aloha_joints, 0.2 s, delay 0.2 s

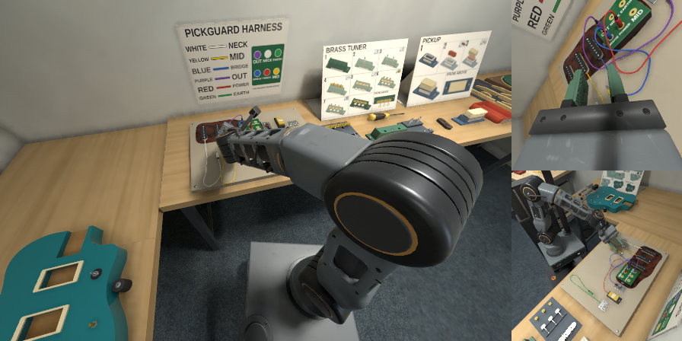R joints -42 4 120 -88 29 -40, 485 265 93, 86 12 -50, -15 -87 -47, 34. Torso joints 353. Base. Camera 14 170 493, 61 3 -79, 4 -100 0
[-0.741, 0.074, 2.093, -1.541, 0.509, -0.704, 0.36, 0.353, 0.000, 0.000, 0.000]

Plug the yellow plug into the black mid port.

[-0.769, 0.084, 2.199, -1.959, 0.468, -0.850, 0.36, 0.353, 0.000, 0.000, 0.000]
